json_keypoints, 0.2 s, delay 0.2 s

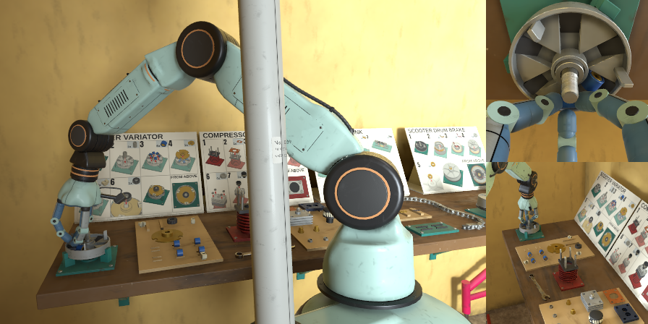R 429 456 63, 4 23 -97, -78 62 12, 9, tips 0 -13 146, 14 9 146, -8 4 144. Base. Camera -444 421 411, 88 -42 -20, -43 -90 1
{"arm": {"points": [424.0, 428.5, 179.6, 440.3, 447.5, 61.4, 417.8, 465.5, 64.7], "thumb": [0.0, -12.8, 146.4], "index": [13.5, 8.6, 146.2], "middle": [-7.6, 4.4, 143.7]}, "base": [0.0, 0.0, 0.000]}

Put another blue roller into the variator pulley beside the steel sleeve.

{"arm": {"points": [423.0, 428.4, 181.4, 435.7, 450.1, 63.7, 420.2, 462.5, 66.0], "thumb": [0.0, -8.5, 144.3], "index": [8.8, 1.3, 143.0], "middle": [-7.4, 4.2, 143.5]}}
